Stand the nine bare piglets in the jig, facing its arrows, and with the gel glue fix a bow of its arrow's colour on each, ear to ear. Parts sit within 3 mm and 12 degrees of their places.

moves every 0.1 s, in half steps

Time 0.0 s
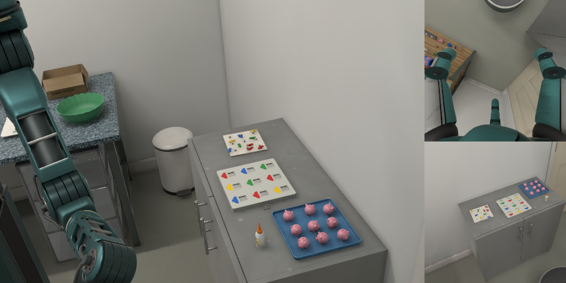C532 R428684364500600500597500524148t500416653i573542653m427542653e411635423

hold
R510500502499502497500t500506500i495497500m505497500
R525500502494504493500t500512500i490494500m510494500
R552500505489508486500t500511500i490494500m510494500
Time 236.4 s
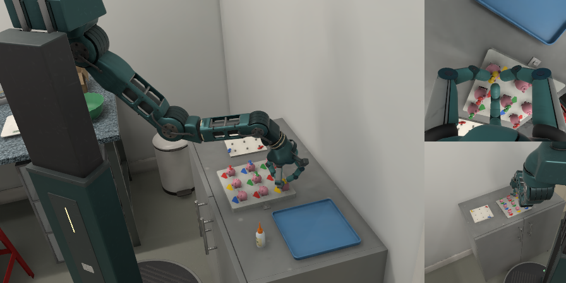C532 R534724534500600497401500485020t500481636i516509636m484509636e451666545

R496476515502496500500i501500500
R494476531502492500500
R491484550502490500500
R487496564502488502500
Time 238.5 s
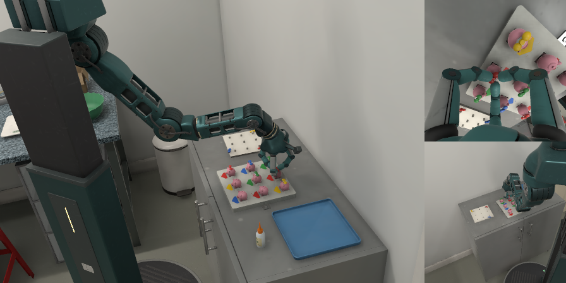C532 R530725551500600500404500473012t500485637i512507636m488507636e447670551

hold
Ri499499499
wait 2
R500498500
hold
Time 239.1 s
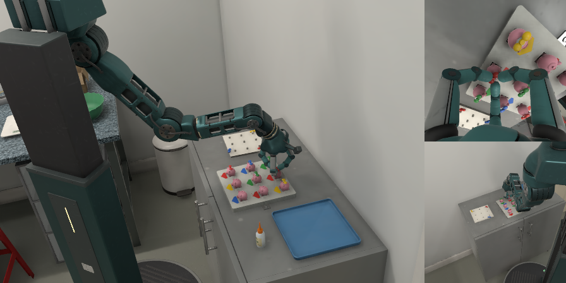C532 R530725551500600500404500473012t500485637i512507636m488507636e447670551

R500496500
R500496500
R500496500
hold
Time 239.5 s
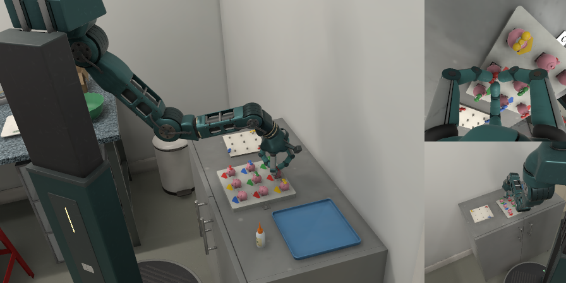C532 R530724551500600500404500473012t500485637i512507636m488507636e447670551

hold
hold
R500502500500498500500
hold
R500504500500496500500
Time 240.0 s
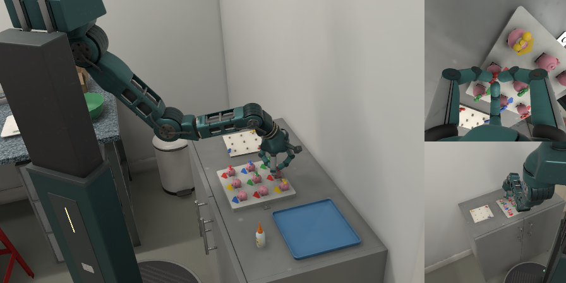C532 R530724551500600500404500472012t500485637i512507636m488507636e447670551

Rt500502499i499499499m501499499
R500502500t500501500i500499500m500499500
Rt500499500i501500500m499500500
Rt500498500i501501500m499501500
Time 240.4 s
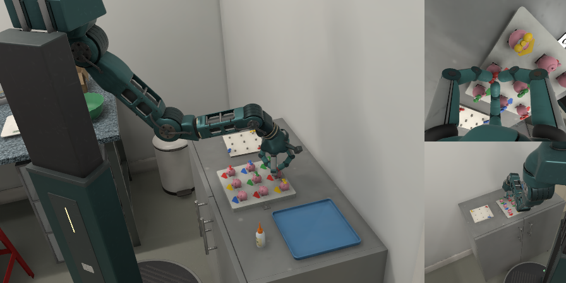C532 R530725551500600500404500471013t500485637i513507636m488507636e447670551

Rt500497500i502501500m498501500
Rt500497500i503502500m497502500
Rm497502500
hold
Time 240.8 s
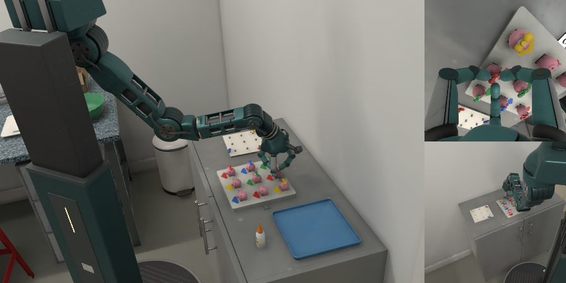C532 R530725551500600500404500471020t500481637i516509636m484509636e447670551

hold
hold
R500490500
R496478503500498500500
R484466518500494500500
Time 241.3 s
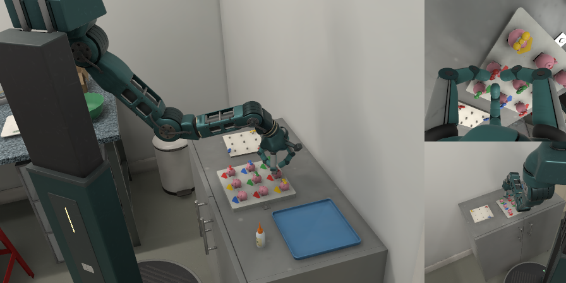C532 R530722552500600500405500470021t500481637i516509636m484509636e447670551

R467466539498488502500
R448474560498484502500
R433486574498484502500
R426496581501482504500
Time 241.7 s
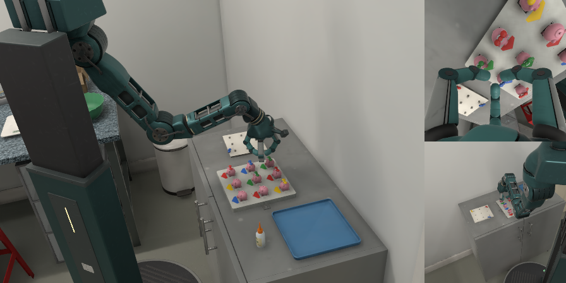C532 R518717565499600499408499460021t500481637i516509636m484509636e440675556

R428500580501482504500
R428500580499482504500
R428500580499482504500
R428502580501482504500
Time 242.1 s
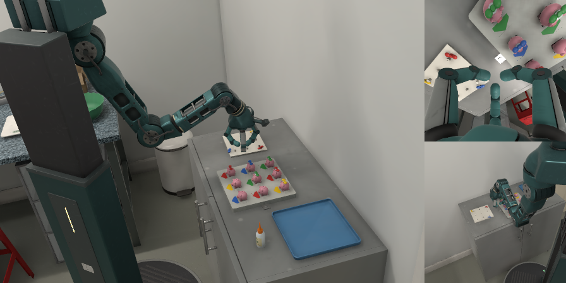C532 R502717582497600498415497448021t500481637i516509636m484509636e429679561

R430504580500482502500
R437506571498484502500
R447510558500488502500
R467516537500492502500
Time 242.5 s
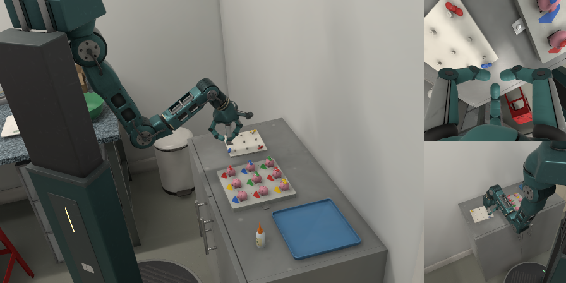C532 R490719596497600497421495439021t500481637i516509636m484509636e421682564

R483518521500494502500
hold
R498504502
R500500500
hold
R500500500
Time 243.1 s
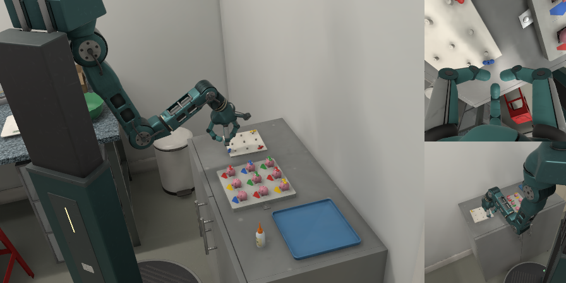C532 R488721598496600497422495438021t500481637i516509636m484509636e419682564

R500510500
R500524498
R500540498
R500546498
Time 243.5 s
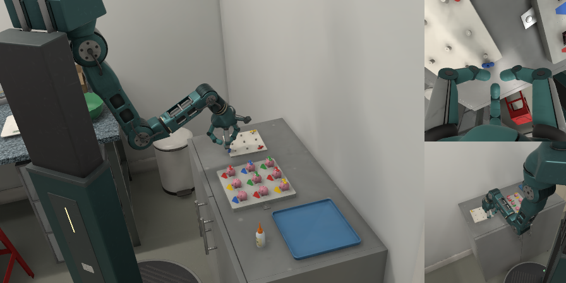C532 R488725598496600497422495438021t500481637i516509636m484509636e418683564

R500538500
R500524500
R500514502
R501510506
